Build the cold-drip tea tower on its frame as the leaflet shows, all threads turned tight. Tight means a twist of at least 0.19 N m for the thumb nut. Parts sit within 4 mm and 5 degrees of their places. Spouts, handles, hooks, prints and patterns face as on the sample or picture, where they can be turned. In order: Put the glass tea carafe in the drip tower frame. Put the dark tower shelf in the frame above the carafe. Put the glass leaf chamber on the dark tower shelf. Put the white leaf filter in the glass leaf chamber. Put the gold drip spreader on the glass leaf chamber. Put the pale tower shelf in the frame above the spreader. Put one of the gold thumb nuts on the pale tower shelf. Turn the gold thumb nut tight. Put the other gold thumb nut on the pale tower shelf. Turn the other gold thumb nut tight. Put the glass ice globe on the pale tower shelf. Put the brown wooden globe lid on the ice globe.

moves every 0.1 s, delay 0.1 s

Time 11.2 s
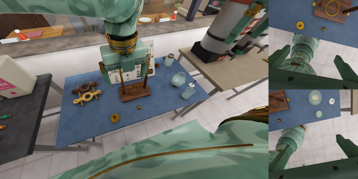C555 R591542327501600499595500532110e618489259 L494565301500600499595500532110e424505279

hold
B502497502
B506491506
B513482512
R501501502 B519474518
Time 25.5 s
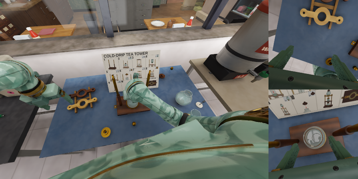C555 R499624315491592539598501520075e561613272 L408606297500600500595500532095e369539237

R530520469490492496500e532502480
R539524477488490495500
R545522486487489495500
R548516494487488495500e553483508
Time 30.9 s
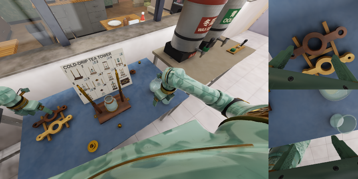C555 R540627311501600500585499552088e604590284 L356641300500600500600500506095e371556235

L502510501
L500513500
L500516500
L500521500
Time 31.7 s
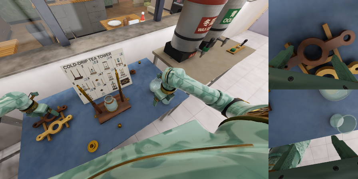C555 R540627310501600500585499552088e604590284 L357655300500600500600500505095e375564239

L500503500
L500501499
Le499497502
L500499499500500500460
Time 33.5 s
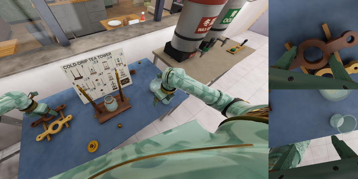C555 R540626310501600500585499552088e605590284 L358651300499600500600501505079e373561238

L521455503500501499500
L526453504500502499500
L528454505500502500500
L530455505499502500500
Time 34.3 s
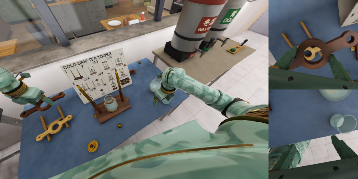C555 R540626310501600500585499552088e604590284 L378614304499600501600501500079e368544233

L536460508499503500500
L537461509500503500500
L538462509500503499500
L539463509500503499500
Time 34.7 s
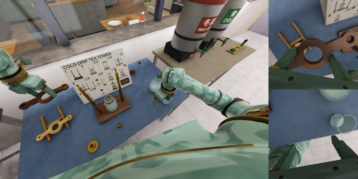C555 R540626310501600500585499552088e604590284 L393597307499600501600501496079e369536238

L540465509
L542467510500502500500
L543469510500503500500
L545471510500503500500
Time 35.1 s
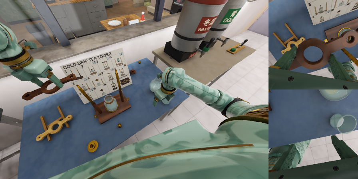C555 R540626310501600500585499552088e604590284 L412581311499600501600501492079e376526250

L546474510500503499500
L548478511
L549482510500502500500
L551488509500502500500
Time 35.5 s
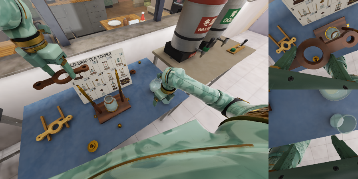C555 R540626310501600500585499552088e604590284 L432571316499600500599501489079e387517261

L551494508500502500500
L549502504500502499500
L544509501501502499500
L532512497
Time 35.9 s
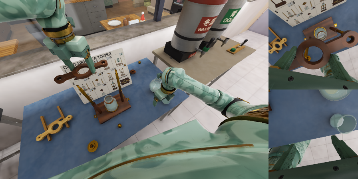C555 R540626310501600500585499552088e604590284 L453570318499600500599501486079e399514271

L520510496
L509506496
hold
hold
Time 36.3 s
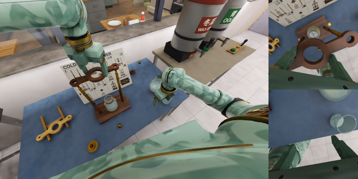C555 R540626310501600500585499552088e604590284 L460573317499600501599501485079e402515273

L500499500
L500500500
L501504499499500500500
L501509499
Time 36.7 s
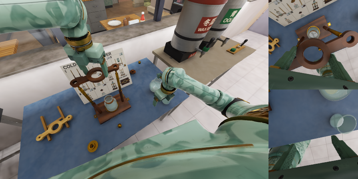C555 R540626310501600500585499552088e604590284 L460574317500600501599500485079e402515273

L501513500
L500515500
L500515499
L500513499
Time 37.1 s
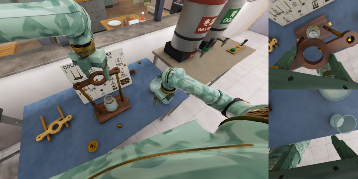C555 R540626310501600500585500552088e604590284 L461580317500600500599500485079e402519275

L500511499
L500512500
L501520500
L501526499
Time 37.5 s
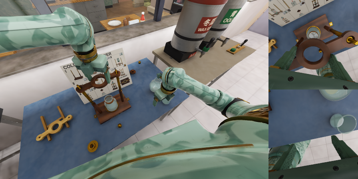C555 R540626310501600500585499552088e605590284 L461585317499600500599501485079e401522275

L501530499
L501534500
L501535500
L501536499
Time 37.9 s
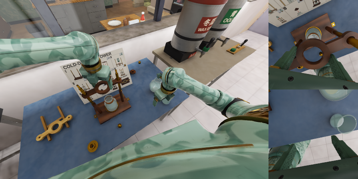C555 R540626310501600500585499552088e605590284 L461600317500600500599500486079e401532277

L501536499
L501535499
L501530499500501500500
L500525499
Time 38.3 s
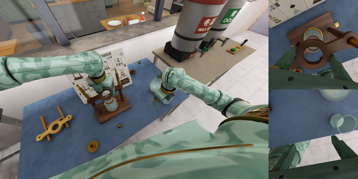C555 R540626310501600500585499552088e605590284 L461614317500600500599500486079e402540277

L500518499
L501511499
L501505500
hold
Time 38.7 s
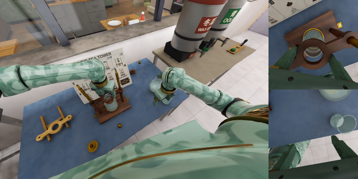C555 R540626310501600500585499552088e605590284 L461620317499600500599501485079e403545277

hold
L500499500500500500500
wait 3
R507500506 L500500499500500500513
R515502514
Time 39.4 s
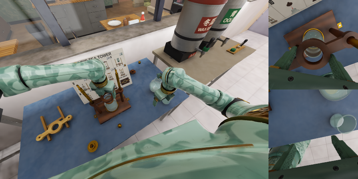C555 R540626310501600500585500552088e604590284 L461620317499600500599501485079e403545277

R526503522e510498488
R535505528e511499485 L501498500
R538509530500500500500e508502484 L501492500
R536513529e502506486 L501485499
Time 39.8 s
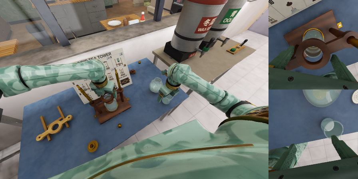C555 R550628319500600500585500552088e608589280 L461620317499600500599501486092e403545277

R527514522500500500500 L503478496
R516513513 L506472491
R507508506 L511464485
L514459478
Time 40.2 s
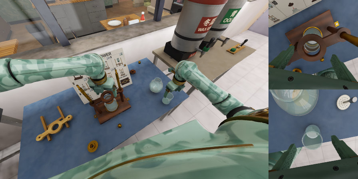C555 R562634328500600499585501552088e608592275 L462612315499600500599501485092e402539277

L513461470
L508467464
L497477462
L485487461
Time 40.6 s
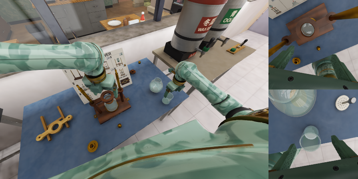C555 R563634329500600500585500552088e608592275 L467595302499600500599501485092e399524274

L472497464
L462504467
L457510472
L455512475e462516459
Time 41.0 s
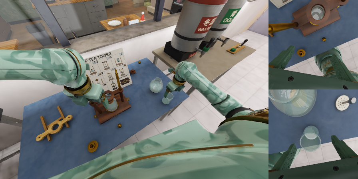C555 R563634329500600500585500552088e608592275 L454594287499600500599501486092e385524261

L453514477
L452515479500500501468
L453517479
L454518479
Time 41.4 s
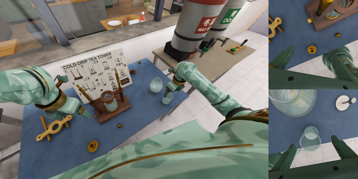C555 R563635329500600500585500552088e608592275 L434600279499600500599501485069e371532241

L454519479499500500500
L455519479
L458518479
L463517481
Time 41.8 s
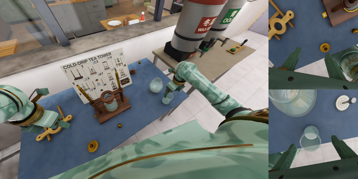C555 R563635329500600500585500552088e608592275 L418607271500600500599500485060e365537222

L472514485
L481510489
L491505494
L497501498
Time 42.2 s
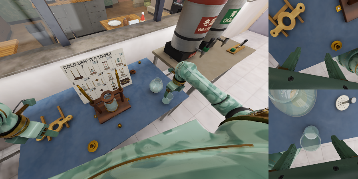C555 R563635329500600500585500552088e608592275 L405613265500600500599500485060e365540207

hold
hold
hold
R498500496
R495501493
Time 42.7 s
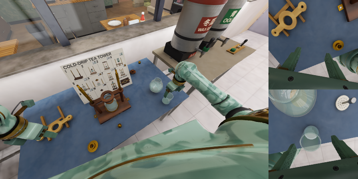C555 R563635329500600500585500552088e608592275 L404613264500600500599500485060e365540206

R496505494
R498510497
R500515500
R500518501501500501500e490513489
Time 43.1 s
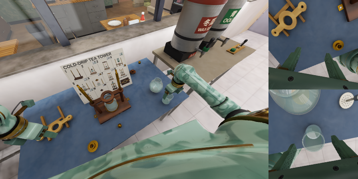C555 R561638327500600500585500552088e607594273 L404613264500600500599500485060e365540206

R500516500e490512489
R500512499500500500500e493508493
R500507500
R500504500 L500500500
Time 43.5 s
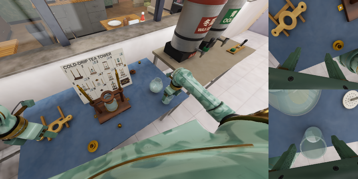C555 R561644327500600500585500552088e603598270 L404613264500600500599500485060e365540206

hold
hold
R500499500500500500460
R500500500500500500460
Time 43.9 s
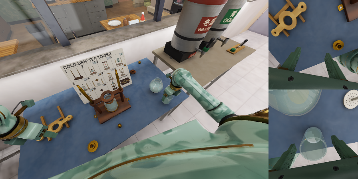C555 R561644327500600500585500552071e603598270 L404613264500600500599500485060e365540206

R500500500500500500460
R500500499500500500490
R500500499500500500490
R500500499500500500490
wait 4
R501494500
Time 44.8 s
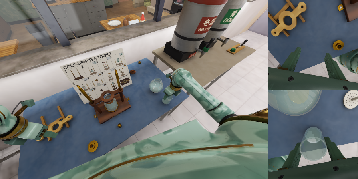C555 R561644327500600500585500552056e603598270 L404613264500600500599500485060e365540206

R501488500
R500482500
R499479499
R495473497e509487512
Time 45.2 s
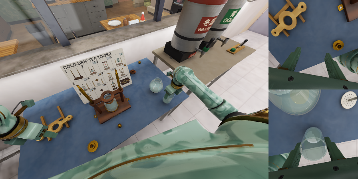C555 R561638327500600500585500552056e606594272 L404613264500600500599500485060e365540206

R489468494e509484517
R479463491
R472461489500500500500
R467462487
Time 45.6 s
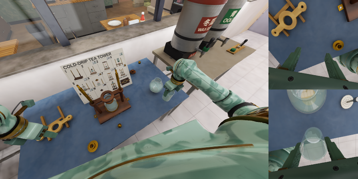C555 R553623324500600501585500552056e610585283 L404613264500600500599500485060e365540206

R464464486e490479539
R461466486
R459469487
R457471488e471475543
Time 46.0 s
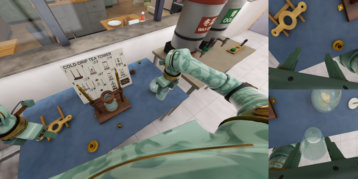C555 R537609318500600500585500552056e603576300 L404613264499600500599500485060e365540206

R454474488e465472543
R453476489
R451478489
R450481490501500501500e450477530
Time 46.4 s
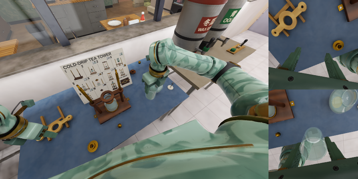C555 R521601314500600500585500552056e592568313 L404613264499600500599500485060e365540206

R449483491e448479524
R449486493e446485517
R448489494e445490511
R447493496e445494506
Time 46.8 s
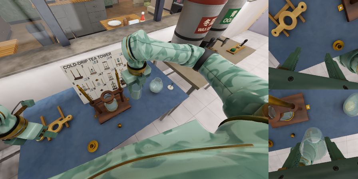C555 R497594311500600501585499552056e565558325 L404613264499600500599500485060e365540206

R446495499e446497501
R446499502e448501496
R447502505e450505492
R452507508e456510488
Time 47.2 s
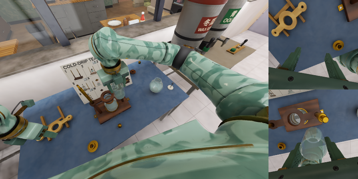C555 R477594311500600501585499552056e548558325 L404613264499600500599500485060e365540206

R458510511e462513486
R469510512
R481509510
R491505506
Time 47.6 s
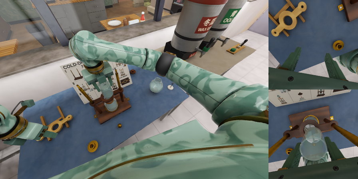C555 R462598316500600501585500552056e532561320 L404613264500600500599500485060e365540206

hold
hold
hold
R498501499
R496504497
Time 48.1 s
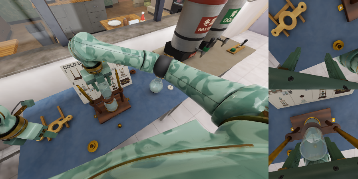C555 R460599317499600501585500552056e530563318 L404613264500600500599500485060e365540206

R496505497
R498505498
R500504500
R501505500
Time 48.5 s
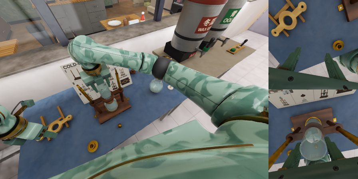C555 R459601316499600501585500552056e529565317 L404613264500600500599500485060e365540206

R501506500
R500507499
R500507500
R500507500
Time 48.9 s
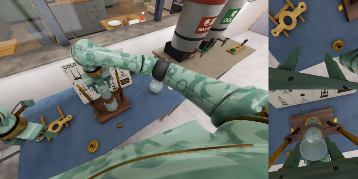C555 R459604316499600501585500552056e529567317 L404613264500600500599500485060e365540206

hold
hold
R500501499501500500518
hold
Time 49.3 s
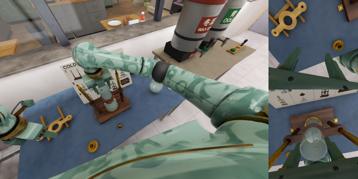C555 R459605316499600501585500552056e529568316 L404613264500600500599500485060e365540206

R500501500
hold
R501499500
hold
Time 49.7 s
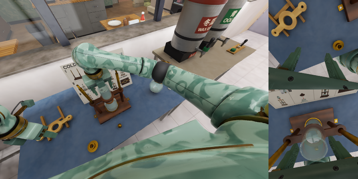C555 R459606316499600502585500552074e529568316 L404613264500600500599500485060e365540206

R501498499
R500494499e498498500
R500490500
R500486500
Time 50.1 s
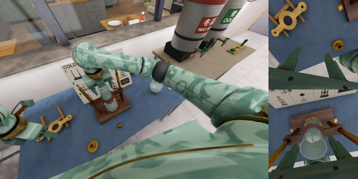C555 R459605316499600502585500552074e529568316 L404613264500600500599500485060e365540206

R501483499
R505477492
R511471486
R523468485e517472514
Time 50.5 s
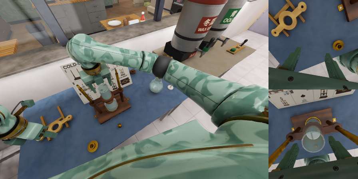C555 R460598315499600502585500552074e529562319 L404613264500600500599500485060e365540206

R534468489
R544475498e540470516
R550484505499500499500e548477514
R552494511e553491509
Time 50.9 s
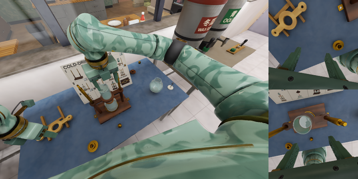C555 R475585312499600502585500552074e546548327 L404613265500600500599500485060e365540206

R552500516e553502503
R551505519e553508498
R550510521e551512494
R549514522e549515490
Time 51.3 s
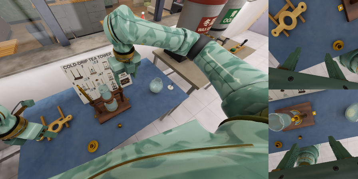C555 R496585318499600502585500552074e568551326 L404613265500600500599500485060e365540206

R547515523e547516487
R546517523e544517483
R545519523e541517481
R544520524500501499500e537517479
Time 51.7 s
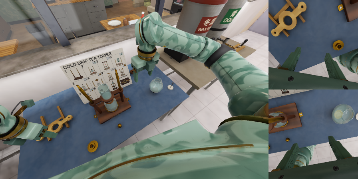C555 R516592328499600501585500552074e587558319 L404613264500600500599500485060e365540206

R544522524e533517478
R543523524e529516477
R542524524500500500476e525516477
R540525524e520515478
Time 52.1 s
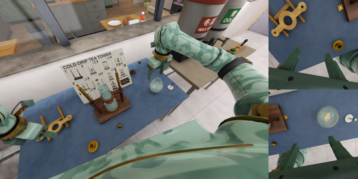C555 R534601338500600501586500552074e600565309 L404613264500600500599500485060e365540206

R540526523e517514480
R539527523
R538529523
R538530523500501499500
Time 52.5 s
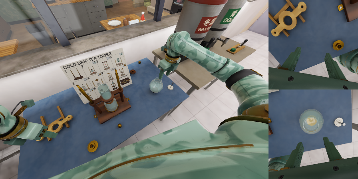C555 R549611347499600501586500552050e605569303 L404613264500600500599500485060e365540206

R537531522
R536532521
R535533520
R534533518e496514493
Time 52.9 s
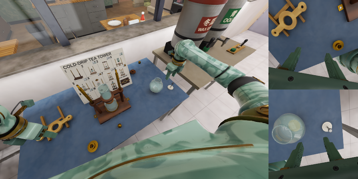C555 R567626357501600500586500551050e607575297 L404613264500600500599500485060e365540206

R530531515
R523524510
R515516507
R506508503
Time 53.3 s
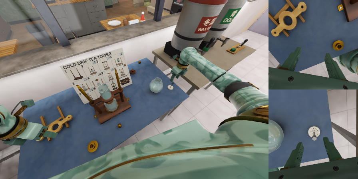C555 R580638362501600500586499551050e606578296 L404613264500600500599500485060e365540206

R501502501
hold
hold
hold
hold
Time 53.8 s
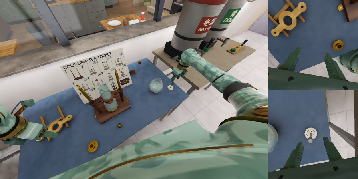C555 R580639363501600501586499551050e606579296 L404613264500600500599500485060e365540206

R497500495499500501500
R495501492
R497504493
R499509497
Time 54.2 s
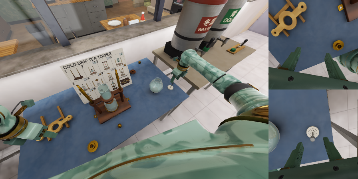C555 R579640361500600500586500551050e606579295 L404613264500600500599500485060e365540206

R499514499
R499516500
R500514500
R500511500
